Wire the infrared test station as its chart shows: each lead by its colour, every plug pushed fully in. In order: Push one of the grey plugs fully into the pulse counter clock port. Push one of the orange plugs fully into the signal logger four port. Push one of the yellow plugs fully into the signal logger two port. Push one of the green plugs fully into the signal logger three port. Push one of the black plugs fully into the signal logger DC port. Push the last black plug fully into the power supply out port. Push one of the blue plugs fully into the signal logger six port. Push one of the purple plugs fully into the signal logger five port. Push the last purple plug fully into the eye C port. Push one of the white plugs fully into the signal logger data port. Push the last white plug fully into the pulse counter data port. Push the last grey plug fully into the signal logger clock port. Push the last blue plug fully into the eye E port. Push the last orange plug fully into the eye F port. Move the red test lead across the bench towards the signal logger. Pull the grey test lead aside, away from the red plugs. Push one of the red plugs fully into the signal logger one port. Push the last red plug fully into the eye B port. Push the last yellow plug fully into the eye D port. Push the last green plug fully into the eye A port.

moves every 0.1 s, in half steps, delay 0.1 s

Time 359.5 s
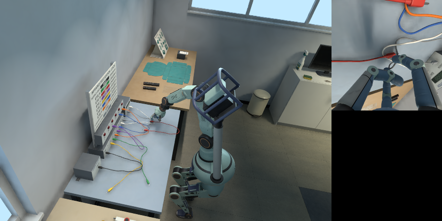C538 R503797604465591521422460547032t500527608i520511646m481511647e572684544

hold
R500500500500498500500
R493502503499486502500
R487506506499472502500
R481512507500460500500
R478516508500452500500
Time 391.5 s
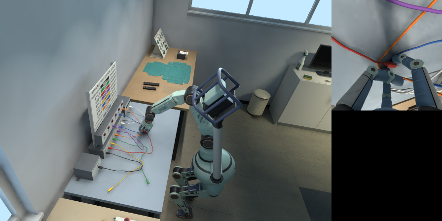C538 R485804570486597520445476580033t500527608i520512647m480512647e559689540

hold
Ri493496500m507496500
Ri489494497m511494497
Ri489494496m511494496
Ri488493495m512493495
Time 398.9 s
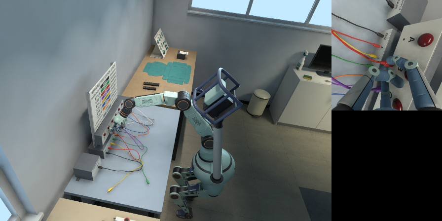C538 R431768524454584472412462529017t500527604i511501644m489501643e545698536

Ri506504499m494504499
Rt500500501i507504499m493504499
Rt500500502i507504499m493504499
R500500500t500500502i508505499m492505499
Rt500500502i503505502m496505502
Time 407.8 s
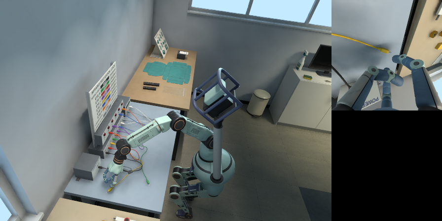C538 R443793442473590466444456430032t500527608i520511647m481511646e534715504

R500502500
hold
hold
hold
R508522498500504500500
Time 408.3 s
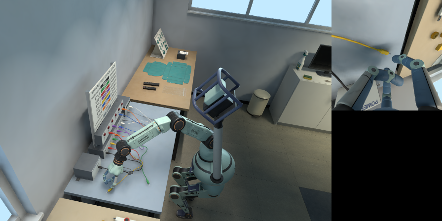C538 R443794442473590466444456430032t500527608i520511647m481511646e533715504

R516544498500508500500
R511546498
R504536500
R499528502
R499520502
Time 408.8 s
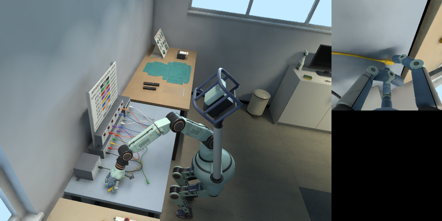C538 R445804442471590467442456432032t500527608i520511647m481511646e533716503

R500510500
R500506500
hold
Rm499500501
Ri500498501
Rm498499502
Ri500497501
R497500501501496498500m497499501
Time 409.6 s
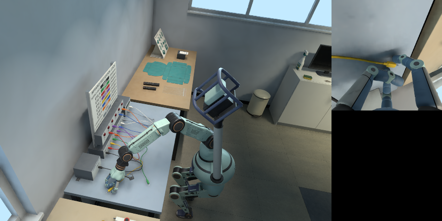C538 R445805442471590466442456432033t500527608i520512647m481511647e532717503

R496498500501494498500
R496498500500496500500i500500499m500501499
Ri499502498m501502498
Rm502501499
Ri500501500
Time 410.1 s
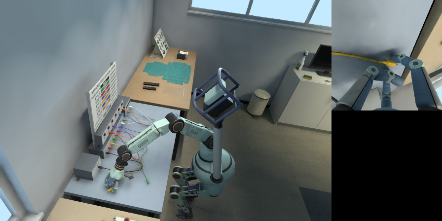C538 R444805442472590466444456430032t500527607i519511646m480512646e532717503

Ri494496501m506496501
Ri491494498m510494497
Ri490493497m510493497
Ri488493495m512493495
Ri489494494m511494495
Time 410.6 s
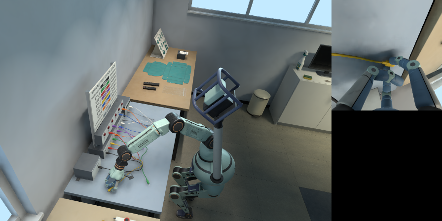C538 R444805442472590466444456430021t500527608i513506645m488506645e532717503

Ri488495494m512495494
Ri488497494m511497494
Rm511498495
Rt500500498i488499495
Rt500500497
hold
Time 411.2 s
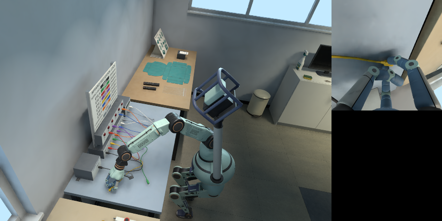C538 R444805442472590466444456430018t500527607i512503644m489503644e532717503

hold
hold
R513474499
R528448497
R544434502500502500500
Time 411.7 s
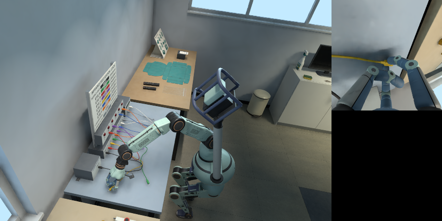C538 R446801441472590466444456430018t500527605i512503644m489503644e533716503

R550438508498504499500
R534462506
R513488501
R500500500501500498500
hold
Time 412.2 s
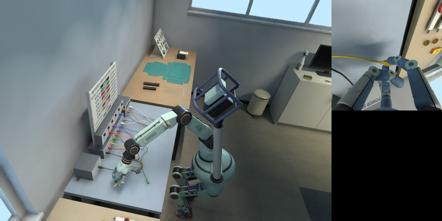C538 R454791442472589465443455431018t500527605i512503644m489503644e541705507

hold
hold
hold
R532486513498504499500
R568472527498510499500
R594468542497514498500
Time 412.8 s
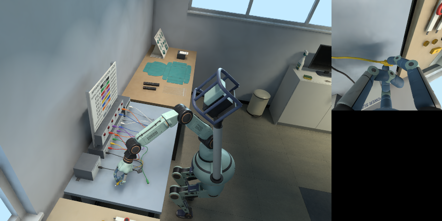C538 R459789444472589466441455433018t500527605i512503644m489503644e543703508

R605474548496516495500
R606480556496518495500
R601482565496520495500
R592482576496522495500
R581480585495524492500
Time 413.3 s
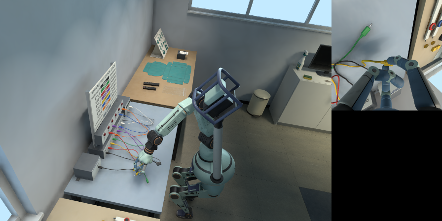C538 R486783459468589467429454446018t500527605i512503644m489503644e566686523

R565480599495526492500
R550480608494526494500
R537480612494526494500
R528480615494526494500
R521480618493526496500
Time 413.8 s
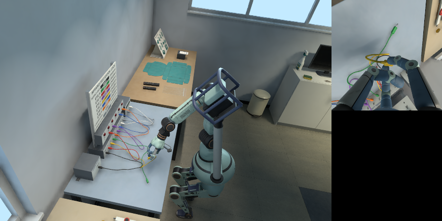C538 R502777488464588469417455468018t500527605i512503644m489503644e590679537

R516480620493526496500
R508478621492528495500
R497478619492528495500
R479480617493526496500
R461478613493526496500
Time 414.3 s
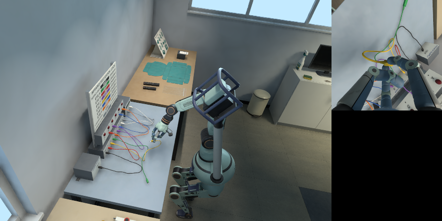C538 R504771520460587470410456494018t500527605i512503644m489503644e607678533

R441478607493526496500
R425480594492524497500
R409484579494524498500
R397488564494522498500
R389490547494520498500
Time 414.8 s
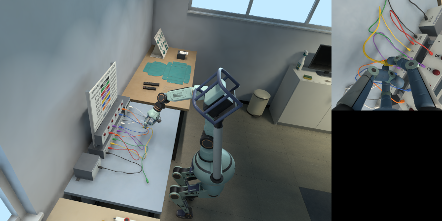C538 R485766545456586473410460517018t500527605i512503644m489503644e590679532

R381494538493518500500
R379498525494516501500
R381502519494514501500
R390506515
R405512515499504502500
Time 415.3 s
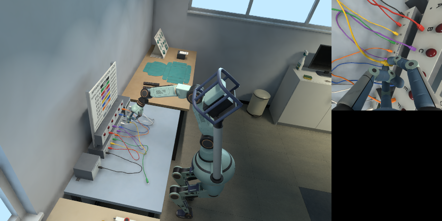C538 R454765553454585474413463533018t500527605i512503644m489503644e564687541

R434514510
R459512505
R480508501
R490504501
hold
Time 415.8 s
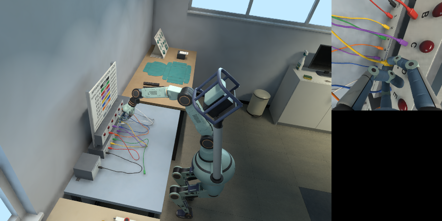C538 R441768555454585475414463534018t500527605i512503644m489503644e550695545

hold
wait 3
R498500506
R498500511501498503500t500500501
R500500512
R498498511t500500502
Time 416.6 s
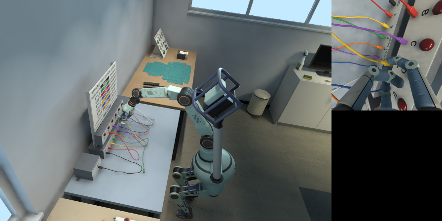C538 R440768556453584475414462533018t500527605i512503644m489503644e550696545

R496498507t500500502
R495500504
R492500502
R492500502497500501500
R491502503483500504500
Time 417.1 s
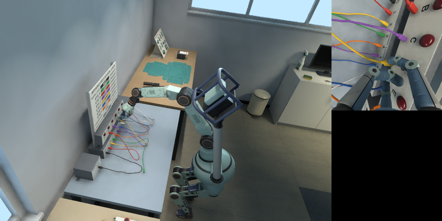C538 R439768558452584475414461533018t500527607i512503644m489503644e549697546

R491504506468500506500
R490504508462500507500
R491502506470500507500
R492500502502500501500
R492498495535500494500
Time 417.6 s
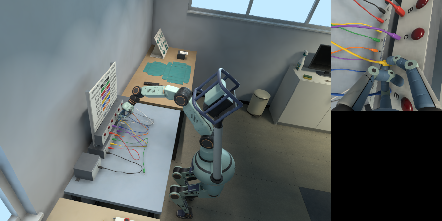C538 R437768559449574456415466542018t500527607i511501644m488501644e546701552

R492496490550500492500
R491496492548500493500
R493498500510500499500
R494502506470500507500
R495506511452500507500
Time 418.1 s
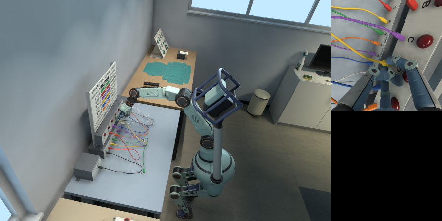C538 R436767558453586480413460530017t500527607i511500644m488500644e547698546

R495504508458500506500
R493502500492500502500
R493500496525500497500
R498496492534500496500
R502498494527500496500
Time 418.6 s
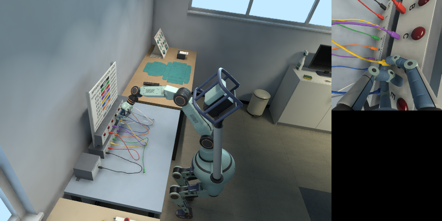C538 R436768559451579464415464537018t500527607i511499643m488499644e545700550

R502500497516500498500
hold
hold
hold
Rt500499497i507504499m493504499
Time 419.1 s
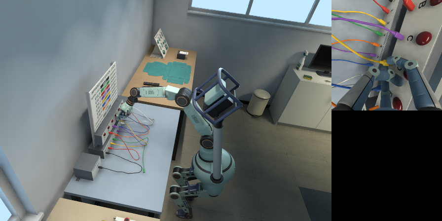C538 R437768559452584474414461533018t500527607i511501644m488501644e547698547

Rt500499498
Ri507504499m493504499
Ri508506500m492506500
Rt500500501i503505502m498504502
Rt500501502i500504503m501504503
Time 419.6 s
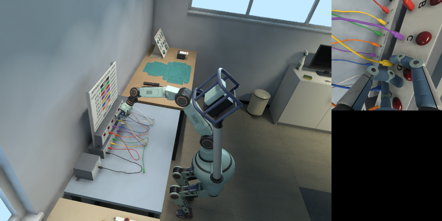C538 R436768559452584474414461533029t500526605i519507643m480506643e547698547

Ri497501503m504502503
Ri497500502
Rt500500501
hold
hold
R524492499500498500500
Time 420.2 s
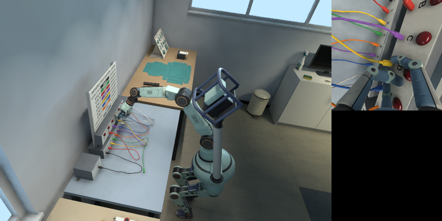C538 R436768559452584474414461533028t500527608i517509646m483509646e547698547

R546486499
R537488498502498501500
hold
hold
R500500500
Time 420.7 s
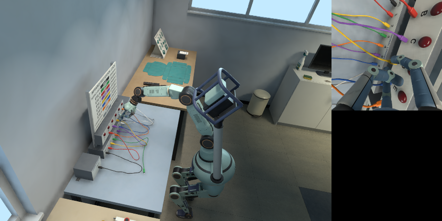C538 R443766558452584474414460531028t500527608i517509646m483509646e552694545

hold
hold
Ri492496501m508496501
hold
hold
